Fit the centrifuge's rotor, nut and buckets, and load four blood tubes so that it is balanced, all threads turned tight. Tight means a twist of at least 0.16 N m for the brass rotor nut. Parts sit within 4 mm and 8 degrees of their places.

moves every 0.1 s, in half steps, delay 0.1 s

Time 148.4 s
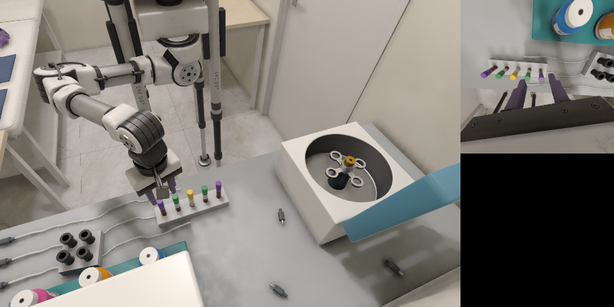C550 R451645335500600500424500435044e385601395

R393500473500482500500e473484549
R393500473500482500500
R393504473500482502500
R393510473500482502500
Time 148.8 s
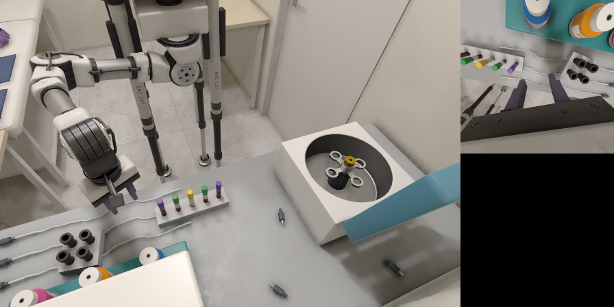C550 R431645330501600500432501427044e381600403

R395518473500484500500
R401534475500484500500
R407550476500486502500
R427570480498488502500
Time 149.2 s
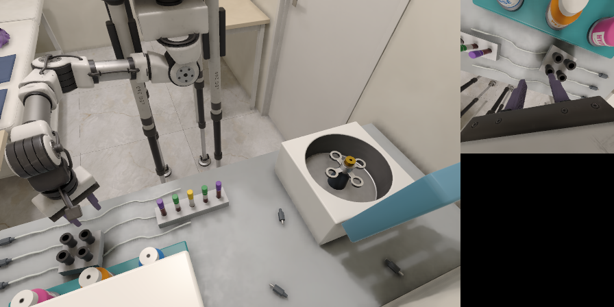C550 R407652324501600501442501418044e377606408

R450580485498490500500
R474572493500494500500
R490552498
R498526500
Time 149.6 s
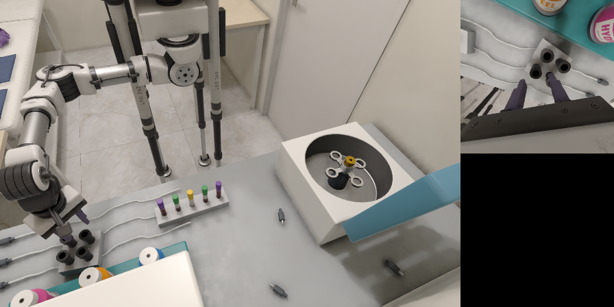C550 R400665322501600501446501416044e376612409

R500508500
hold
hold
R504518504
R506536508
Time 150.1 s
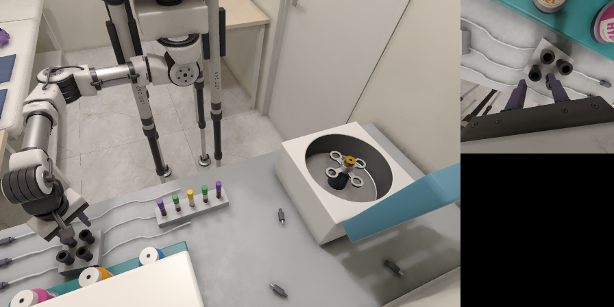C550 R400668322500600500446500416044e376614409

R504542506
R502536502
R500522500
hold
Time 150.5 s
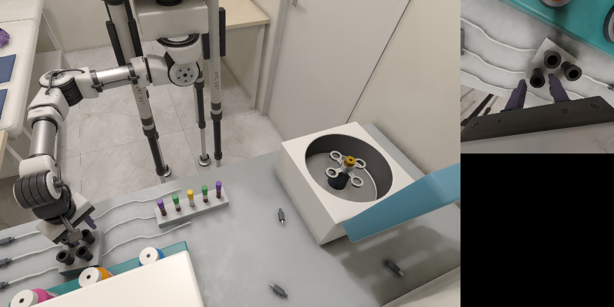C550 R401676323500600500446501416044e375618410

hold
R500498500500500500474
hold
hold
hold
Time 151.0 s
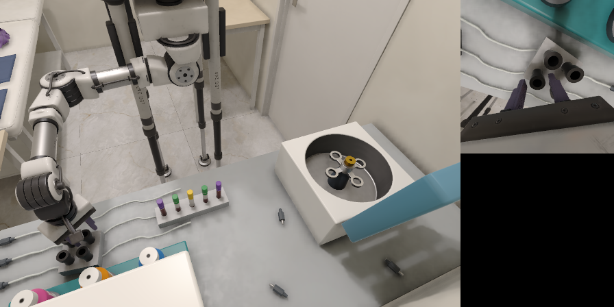C550 R400676323500600500446501416040e375618410

hold
hold
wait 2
R500476500
R502446500
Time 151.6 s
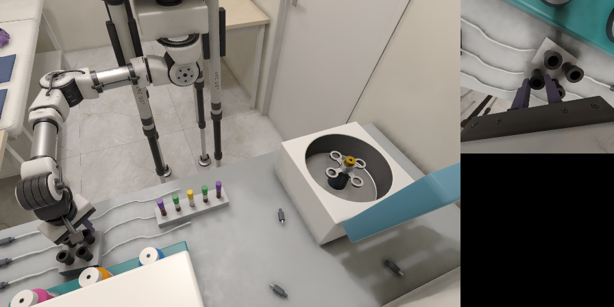C550 R400674323500600500446501416028e375617410

R504416502
R510398502500498500500
R524392505
R540396509500498500500
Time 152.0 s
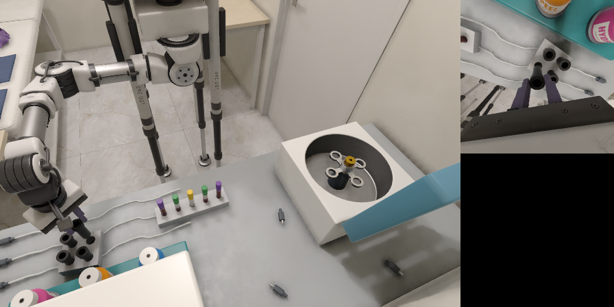C550 R403654323500600500447500415028e376607409

R560406510500498500500e516442492
R576418514500498500500e522430491
R592434518e524440487
R600448517500498500500e525458477
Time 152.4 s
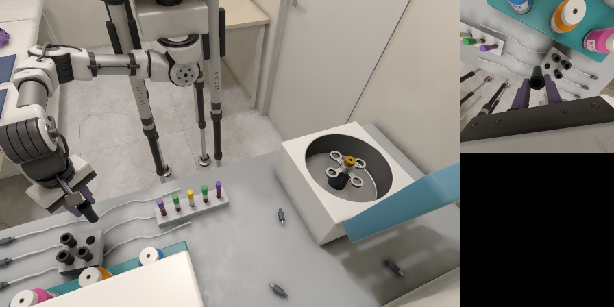C550 R416638326500600500448499415028e379597408

R607462519e525472471
R611472519502496498500e527474469
R611482521e531476465
R613490521500498500500e533492455
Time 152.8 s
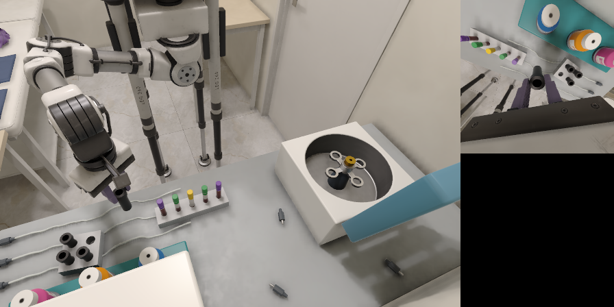C550 R438630330500600500450500414028e385589402

R613494521500498500500e535500451
R613498519
R615500519500496498500
R615500521
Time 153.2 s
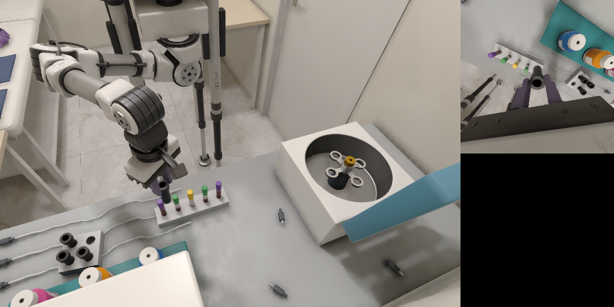C550 R466629335500600500451500413028e396586390

R613500521500498500500
R613500521500498500500
R615500521500496498500
R615500521e575498448
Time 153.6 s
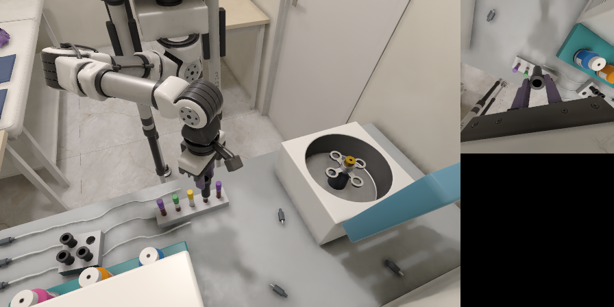C550 R490629340500600500453500412028e410582379

R613500521500498500500e581502448
R613500519500498500500
R615498521500496498500e591508456
R615500521e595522456
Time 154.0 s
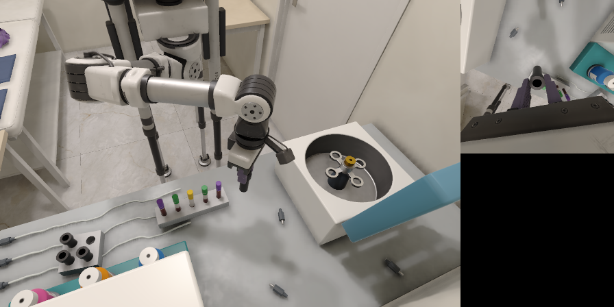C550 R514629344500600500455500411028e428583369

R613500521e599516463
R613500519498498500500
R613500521498496500500
R613500521
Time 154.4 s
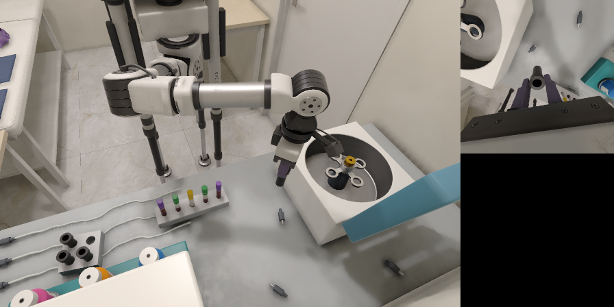C550 R538629349499600500457500410028e451584363

R615500521500498498500
R615498521500498498500
R613498521500498498500
R613500521500498498500
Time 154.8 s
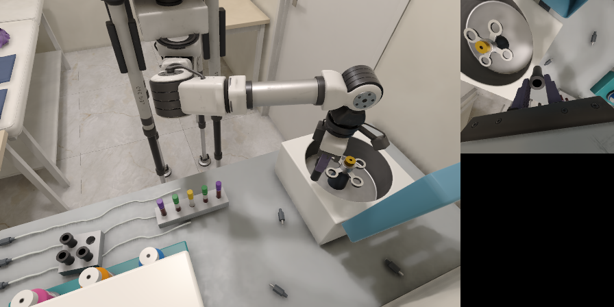C550 R563629354500600500458500409028e474585365

R613502519
R613506519498496500500
R602520517
R586534516500498498500
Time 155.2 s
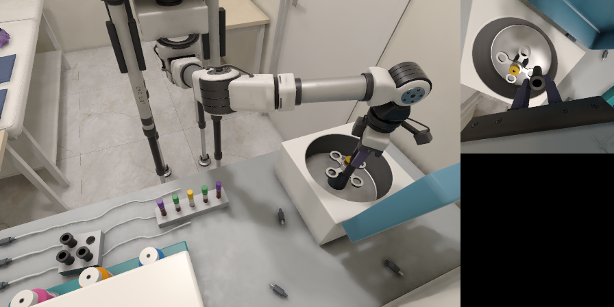C550 R586631358499600500460500408028e499588372

R554542507
R526542501
R508528500
hold
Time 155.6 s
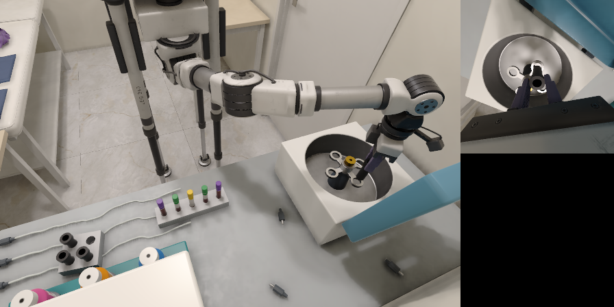C550 R594639359500600500460500408028e505592374

R498500500
hold
hold
hold
R500506500
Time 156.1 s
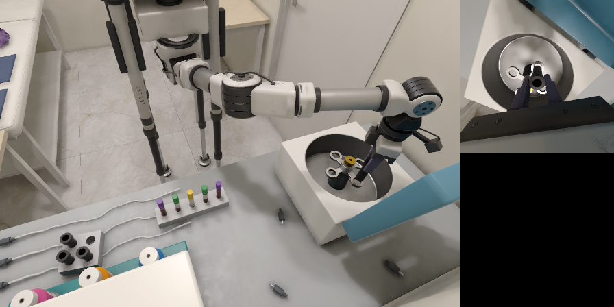C550 R594639359500600500460500408028e505592374

R500512500502500502500
R500516498
R500514500500500500500
R498514500
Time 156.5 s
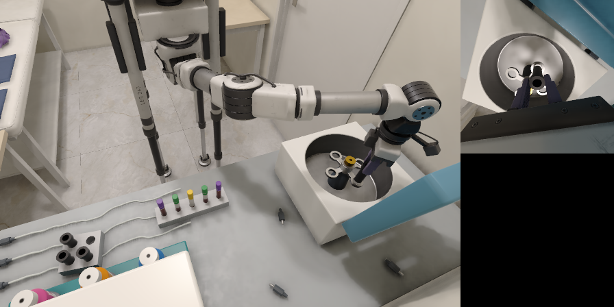C550 R594641359499600501460501408028e506594374

R500512500
R500508500
R500504500
hold
